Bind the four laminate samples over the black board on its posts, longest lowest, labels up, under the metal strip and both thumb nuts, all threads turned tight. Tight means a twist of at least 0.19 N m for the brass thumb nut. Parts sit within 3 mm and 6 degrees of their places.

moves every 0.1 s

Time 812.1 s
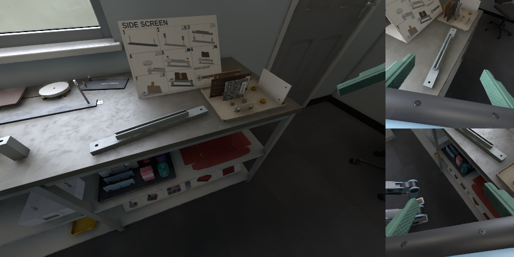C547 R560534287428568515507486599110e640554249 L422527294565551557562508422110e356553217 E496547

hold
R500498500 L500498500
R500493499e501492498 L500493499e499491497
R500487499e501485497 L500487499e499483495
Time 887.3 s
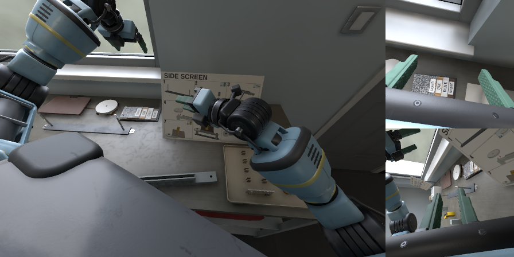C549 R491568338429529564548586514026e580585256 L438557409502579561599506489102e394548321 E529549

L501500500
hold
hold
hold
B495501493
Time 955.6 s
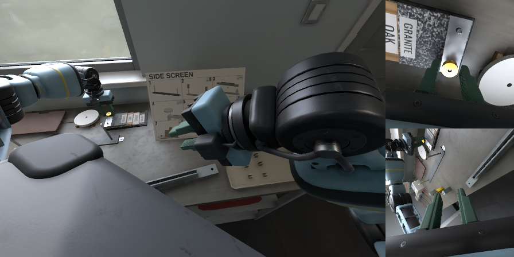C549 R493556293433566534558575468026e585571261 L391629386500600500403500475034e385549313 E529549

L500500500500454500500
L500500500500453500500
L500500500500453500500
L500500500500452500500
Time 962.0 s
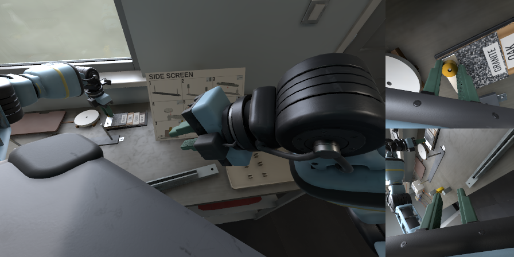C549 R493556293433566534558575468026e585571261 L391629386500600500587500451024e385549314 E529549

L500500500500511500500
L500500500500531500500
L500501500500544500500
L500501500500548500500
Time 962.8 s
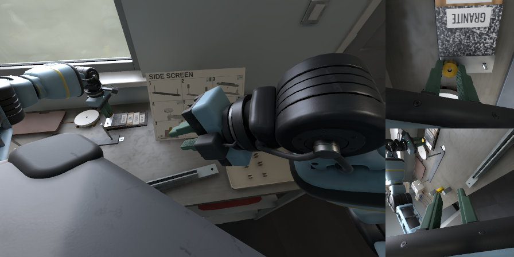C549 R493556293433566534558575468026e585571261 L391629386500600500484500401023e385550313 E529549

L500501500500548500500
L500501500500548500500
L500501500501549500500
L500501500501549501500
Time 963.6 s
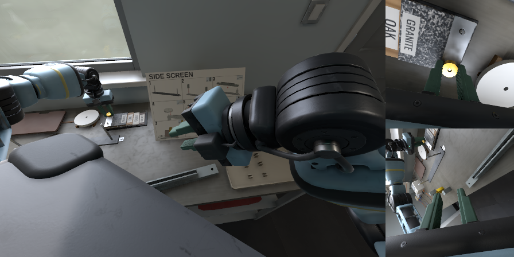C549 R493556293433566534558575468026e585571261 L391629386500600500402500478023e384550313 E529549

L500501500500515500500
L500501500500507500500
hold
hold
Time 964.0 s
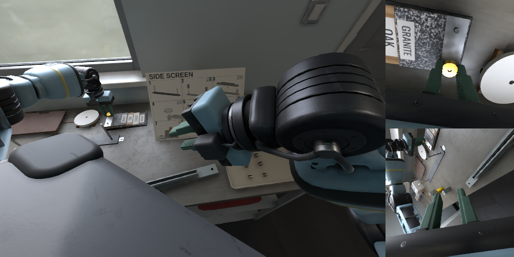C549 R493556293433566534558575468026e585571261 L391629386500600500401500488023e384550313 E529549

L500501500500500500511
hold
hold
hold
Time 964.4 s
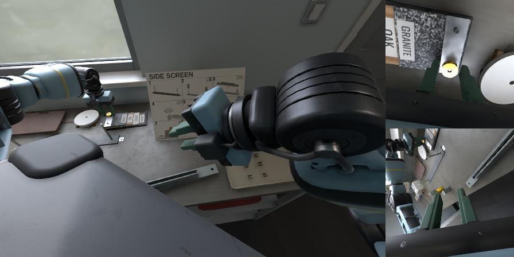C549 R493556293433566534558575468026e585571261 L391629386500600500401500488034e384550313 E529549

L500499500500489500500
L500499500500470500500
L500500500500457500500
L500500500500453500500e501497502
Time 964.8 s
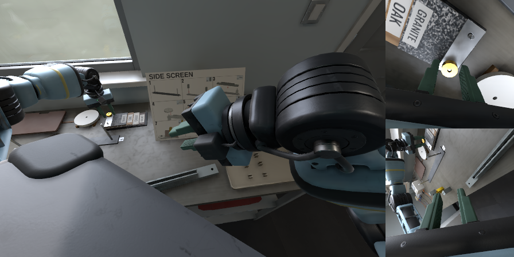C549 R493556293433566534558575468026e585571261 L391629386500600500417500444034e384550313 E529549

L500500500500453500500
L500499501500453499500
L500500500500453499500
L500500500500453500500
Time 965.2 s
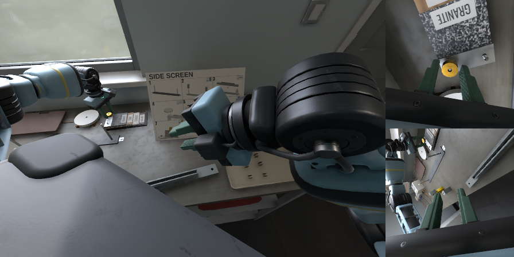C549 R493556293433566534558575468026e585571261 L391629386500600500474500404034e385549313 E529549

L500500500500453500500
L500500500500452500500
L500500500500453500500
L500500500500453500500
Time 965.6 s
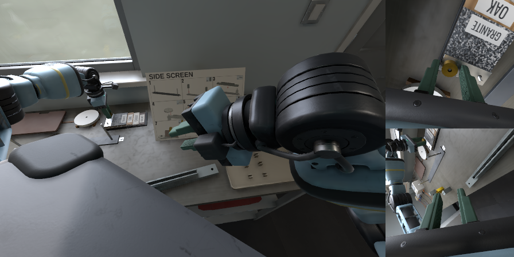C549 R493556293433566534558575468026e585571261 L391629386500600500544500410034e385550313 E529549

L500500500500453500500e501497501
L500500500500453500500
L500500500500463499500
L500500500500482500500
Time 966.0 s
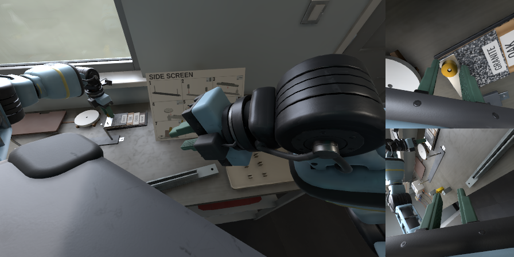C549 R493556293433566534558575468026e585572261 L391629386500600500587500450034e385549314 E529549

hold
hold
L500500499500501500479
hold
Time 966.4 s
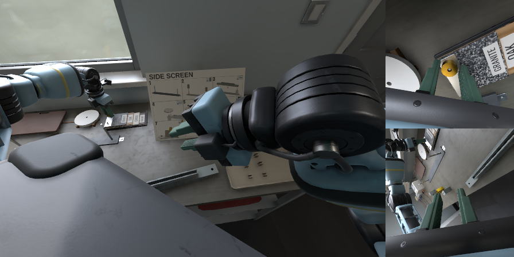C549 R493556293433566534558575468026e585572261 L391629386500600500587500450025e385549314 E529549

L500500500
hold
L500500500500506500500
L500501500500519500500
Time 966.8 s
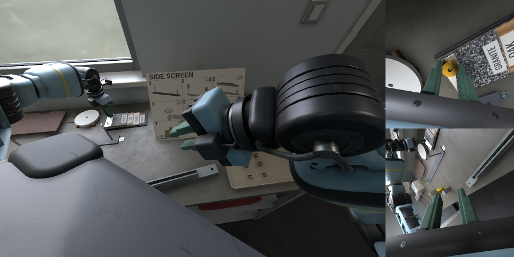C549 R493556293433566534558575468026e585572261 L391629386500600500583500444023e385549314 E529549

L500501500500527500500
L500501500500530500500
L500501500500530500500
L500501500500530500500
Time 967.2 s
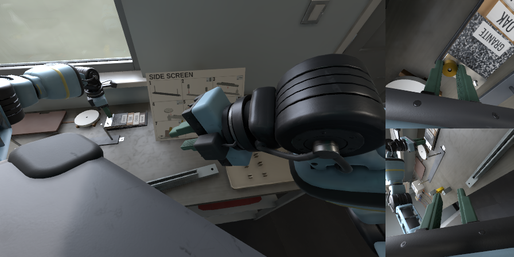C549 R493556293433566534558575468026e585572261 L391629386500600500550500414023e385550314 E529549

L500501500500530500500
L500501500500530500500
L500501500500530500500
L500501500500530500500
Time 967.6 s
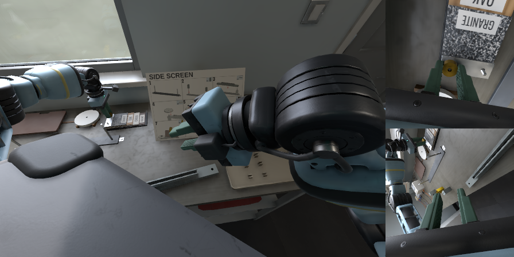C549 R493556293433566534558575468026e585572261 L391629386500600500507500400023e385550313 E529549

L500501500500530500500e501497501
L500501500500530500500
L500501500500530500500
L500501500500530500500
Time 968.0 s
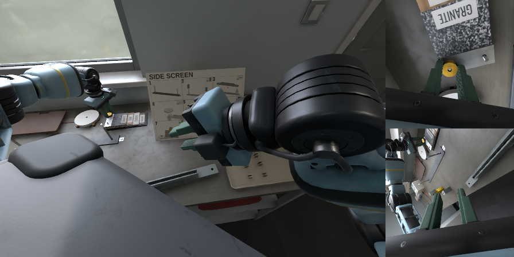C549 R493556293433566534558575468026e585572261 L391629386500600500463500407023e385549314 E529549

L500501500500526500500
L500501500500518500500
L500501500500512500500
L500500500500499500500
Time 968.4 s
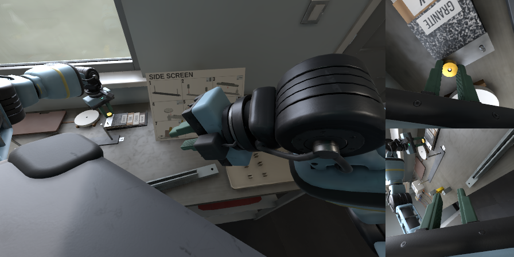C549 R493556293433566534558575468026e585571261 L391629386500600500442500418023e385550314 E529549

L500500500500494500500
hold
hold
hold
L500500500500510500500
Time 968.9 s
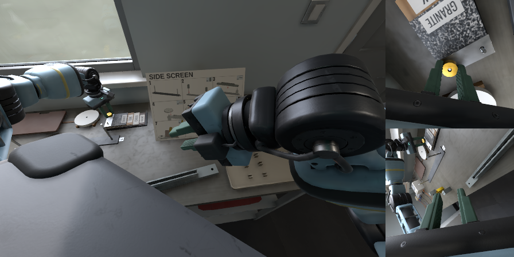C549 R493556293433566534558575468026e585571261 L391629386500600500446500416023e385550314 E529549

L500500500500520500500
L500500500500516500500
hold
hold
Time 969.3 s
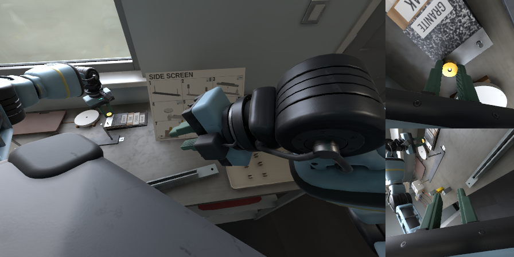C549 R493556293433566534558575468026e585571261 L391629386500600499431500427023e385550314 E529549

L500500500500506500500
L500500500500509500500
L500500500500507500500
hold
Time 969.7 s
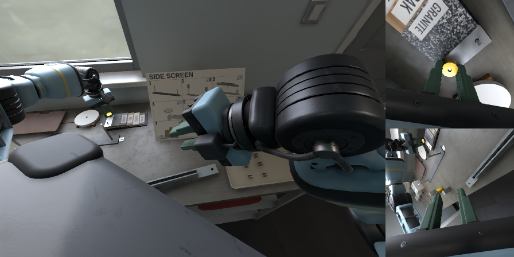C549 R493556293433566534558575468026e585571261 L391629386500600499426500433023e385550314 E529549

hold
L500500500500501500517
hold
hold
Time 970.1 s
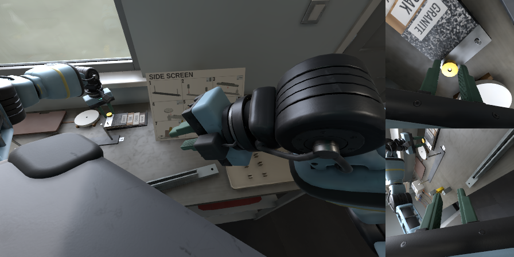C549 R493556293433566534558575468026e585571261 L391629386500600499425500433037e385550314 E529549

hold
L500499500
L500492500
L501483499500499500500
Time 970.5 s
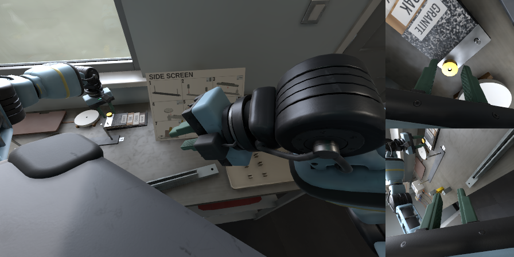C549 R493556293433566534558575468026e585571261 L391628386500600499425500434040e385550313 E529549

L505471494496496498500
L511462487492492496500
L524463478491489495500
L535471470491488495500
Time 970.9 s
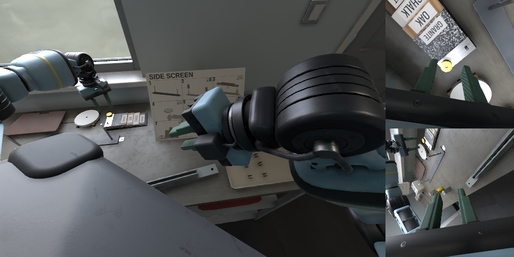C549 R493556293433566534558575468026e585571261 L396614381505599491433497426040e381546311 E529549

L542479467491489495500
L545485467493490495500
L547489468494491495500
L548492469495491496503
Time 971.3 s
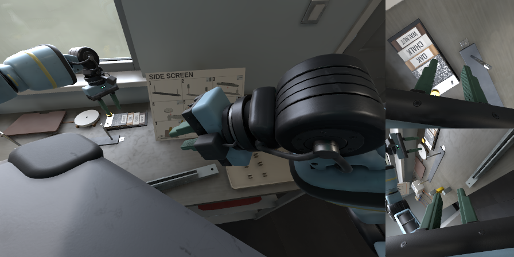C549 R493556293433566534558575468026e585572261 L415606367514597483444493417040e377544306 E529549

L550494472496492496500
L551496473496492495500e501497502
L552497475496492495500
L551498477497493495500
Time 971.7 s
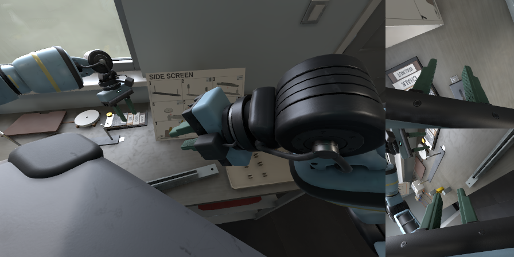C549 R493557293433566534558575468026e585572261 L437604355522595480455492411043e377543307 E529549

L550500478498494495500
L551500481498493495500
L551501482498493496500
L554501483498493495500e517500516
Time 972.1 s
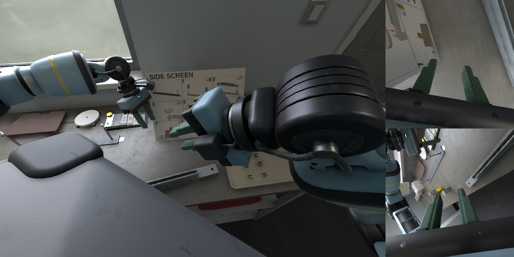C549 R493557293433566534558575468026e585572261 L459604346530593480463492407043e382545311 E529549

L556501484499493495500e522499519
L556502485499493495503
L557503486499494494500
L557504488500494494500
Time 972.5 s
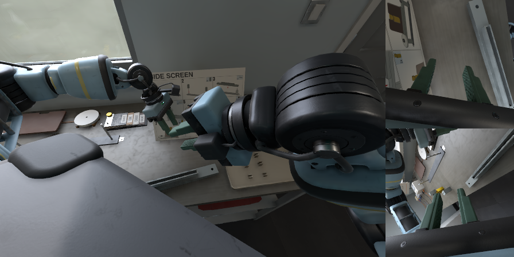C549 R493556293433566534558575468026e585571261 L484605340539590482472492404046e392545320 E529549

L557504490500493495500
L557505492500493494500e537503519
L557506494500493494500
L558506495500493494500
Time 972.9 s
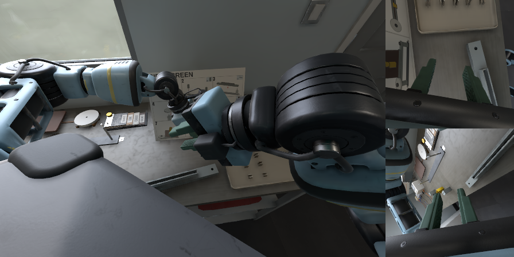C549 R493556293433566534558575468026e585571261 L509607336547587486482494402046e408547328 E529549

L558507496501493493500
L557506498501492493503
L557507499501492493500
L558508501502493492500
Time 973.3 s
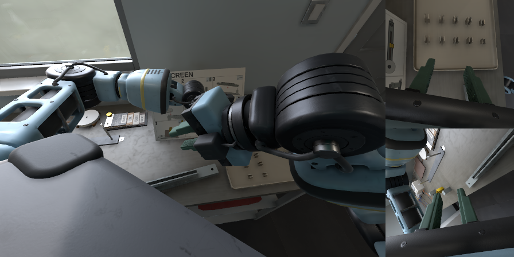C549 R493556293433566534558575468026e585571261 L534610334557582492492495400049e427552333 E529549

L558510503502492492500e545511502
L557510505502492491500e545512499
L557511506502491490500e544516495
L556512508503491490500
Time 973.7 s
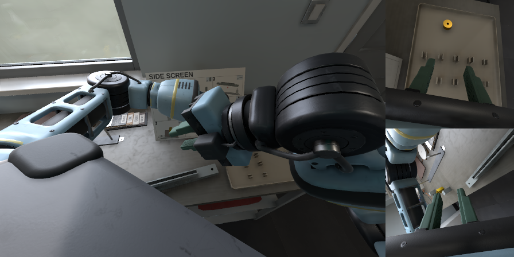C549 R493556293433566534558575468026e585571261 L559614336567574501504498400049e447558332 E529549

L555514510503491490500
L552516510503492490500
L541517509502495493500
L527515507
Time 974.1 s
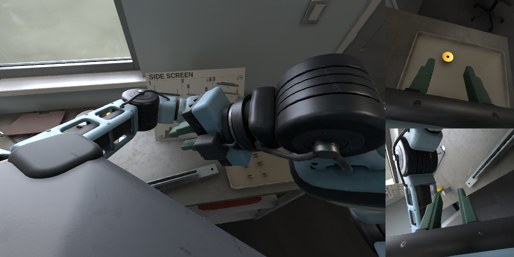C549 R493556293433566534558575468026e585571261 L581621338576565509513499401049e465567326 E529549

L513509505
L503504503
hold
hold
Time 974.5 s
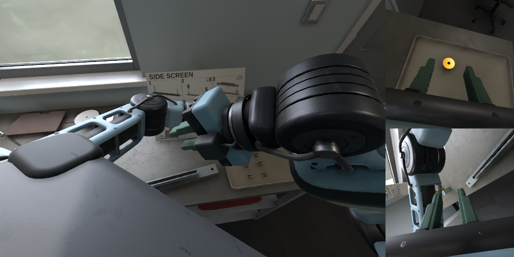C549 R493556293433566534558575468026e585571261 L585623340576564510514500401049e469568324 E529549

hold
hold
L504507500
L509514500
L514520500
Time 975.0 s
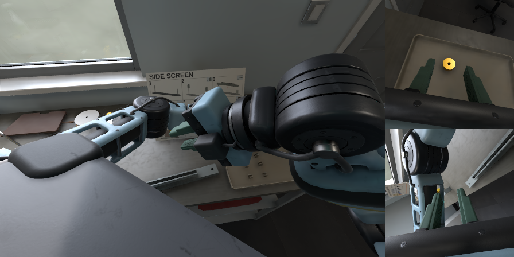C549 R493556293433566534558575468026e585571261 L586626340576564510514500401049e472570322 E529549

L516521502
L514518502
L510513501
L505507501
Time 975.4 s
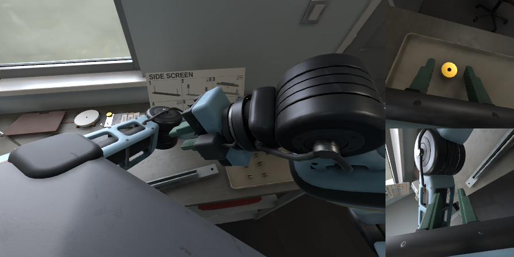C549 R493556293433566534558575468026e585571261 L592634340576564510514500401049e480574316 E529549

hold
hold
L500499500500500500463
hold
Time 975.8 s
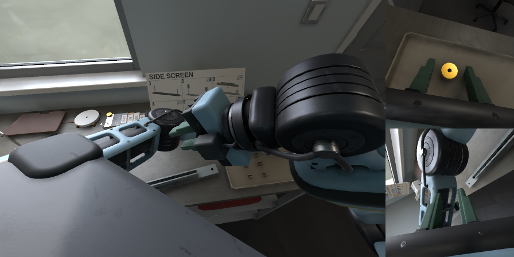C549 R493556293433566534558575468026e585571261 L593634340576564511514500401042e480574316 E529549

hold
hold
hold
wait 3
L500492500
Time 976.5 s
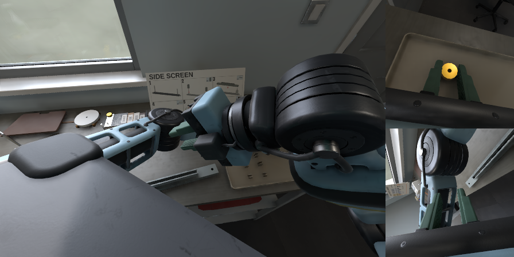C549 R493556293433566534558575468026e585571261 L593634340576564511514500401024e480574316 E529549

L498483501
L489470503496499500500e484481517
L479462505492498499500e471478524
L467460508489498499500
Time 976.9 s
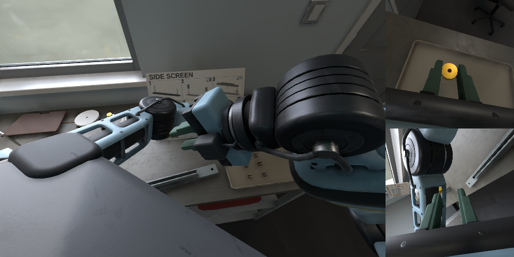C549 R493556293433566534558575468026e585572261 L588623342576564509516495401024e473567323 E529549

L458465510488498500500
L454466511489499499500
L452470510491499499500
L451473511492498500500
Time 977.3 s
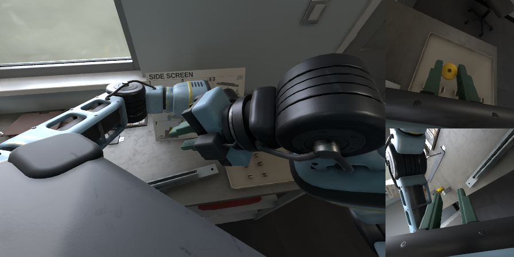C549 R493556293433566534558575468026e585571261 L569608346577564501518479404024e452561331 E529549

L450475511493498500500
L449477510494499500500
L448479510495499501500e451487500
L449482510496498501500e454488497
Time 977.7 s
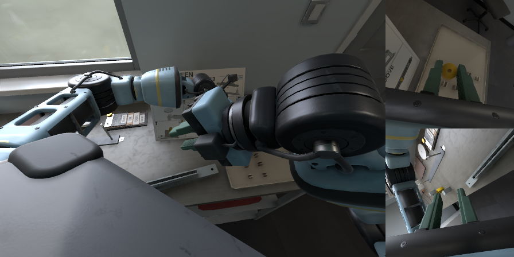C549 R493556293433566534558575468026e585571261 L547598351576565498522471407024e431557332 E529549

L449484510496498500500e453491493
L449487509496499500500
L450488509497499501500
L451490508498498501500
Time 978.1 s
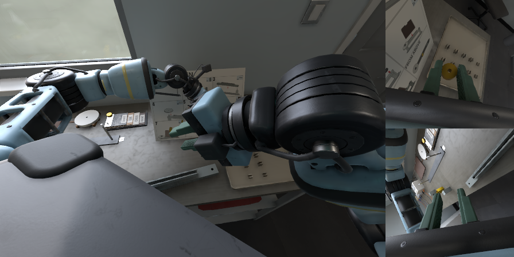C549 R493557293433566534558575468026e585572261 L525592355576565497525467409024e412553329 E529549

L453492507498498501500
L454493506498499501500
L455494506498499501500
L456496506499498500500
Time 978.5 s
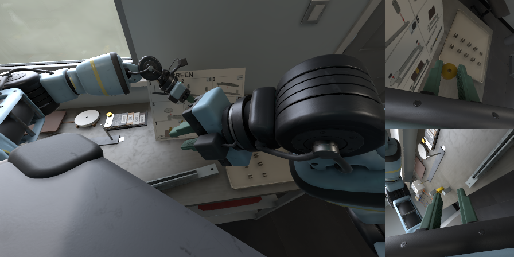C549 R493556293433566534558575468026e585572261 L505589357575566497527465411024e396551322 E529549

L458497506499498500500
L458498505499499501500
L457499505499499501500
L455501505500498501500
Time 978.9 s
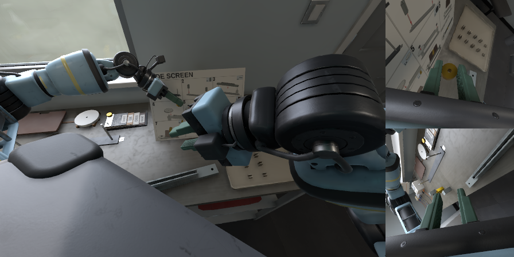C549 R493556293433566534558575468026e585572261 L486588360575567498530464412024e384549313 E529549

L452502505500497501500
L451503504500498501500
L451505504500498501500
L451506504501498501500
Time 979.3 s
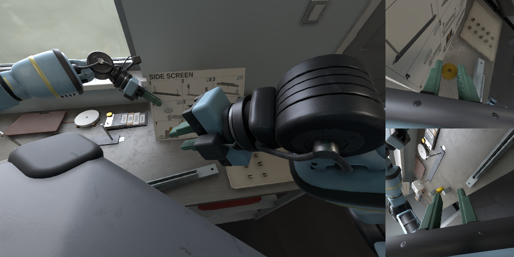C549 R493556293433566534558575468026e585572261 L465590362574568501534465413024e374546303 E529549

L450508504501497501500
L448510504501497502500
L446512503502497502500
L446514503503497501500
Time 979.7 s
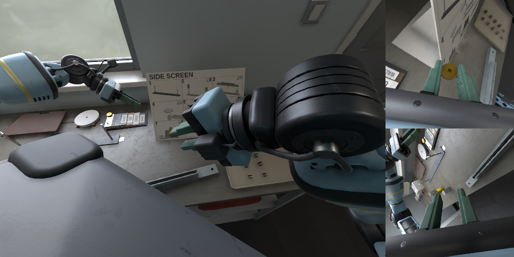C549 R493556293433566534558575468026e585572261 L442594363572569506538467413024e367541293 E529549

Re501500500 L445517502503496501500e489495480
L444519502503496502500
L445520502504496502500
L450522500504496502500
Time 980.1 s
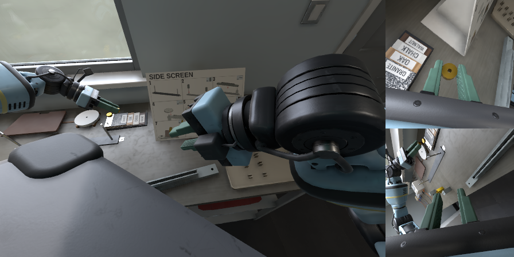C549 R493556293433566534558575468026e585571261 L418602364570570514544473414024e363539285 E529549

L455522500505495502500
L455524500506495502500
L455526501508494502500
L456528501511492502500
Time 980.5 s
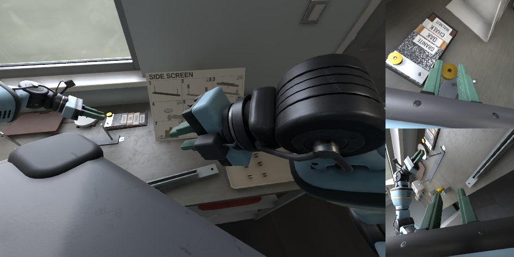C549 R493556293433566534558575468026e585571261 L398612364567570525551482416024e362538282 E529549

L460528502513492503500e496507490
L473521502513492503500
L487512503511494502500
L495505501506496501500
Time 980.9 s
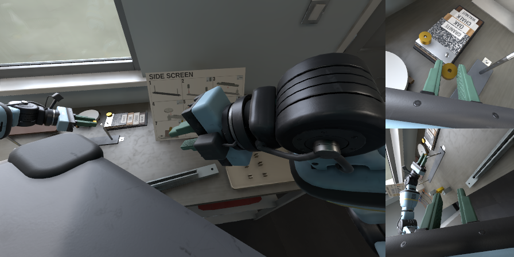C549 R493556293433566534558575468026e585571261 L386621365561565545560499420024e360541278 E529549

hold
L500500500
hold
L501500501
L506501505
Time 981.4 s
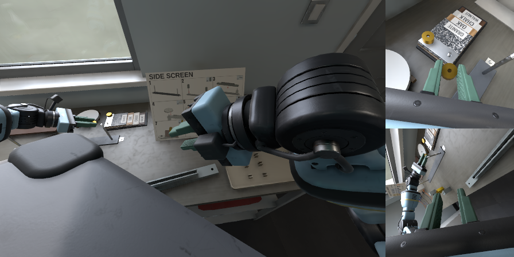C549 R493556293433566534558575468026e585571261 L386621365560565547562500421024e360541277 E529549

L513502510
L520503516
L523504519
L517506514
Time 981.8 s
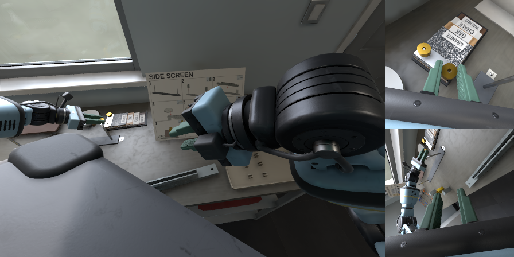C549 R493556293433566534558575468026e585571261 L393623371560565547562500421024e362542283 E529549

L507506507
hold
L500501500
hold
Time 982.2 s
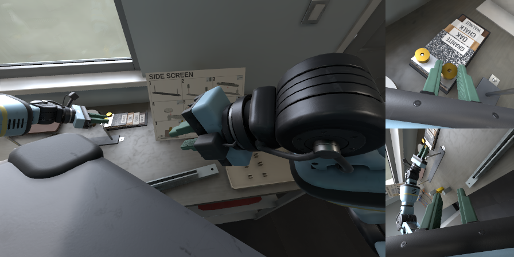C549 R493556293433566534558575468026e585571261 L395624373560565547562500421024e363543285 E529549

hold
hold
L500502499
L500504499
L500504500
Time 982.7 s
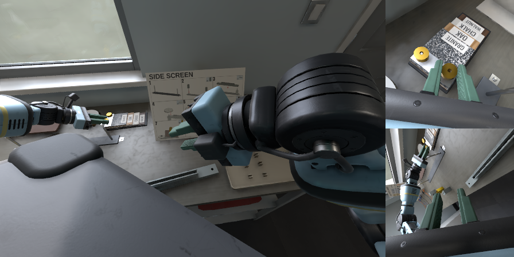C549 R493556293433566534558575468026e585571261 L395625373560565547562500421024e363543285 E529549

L500505500
L500505500
L500505500
L501504500
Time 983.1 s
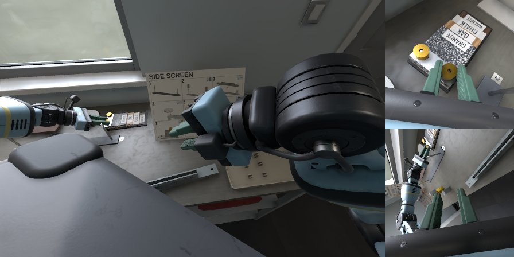C549 R493556293433566534558575468026e585571261 L395627373560564547562500421024e364544286 E529549

L500505500
L500500500
hold
hold
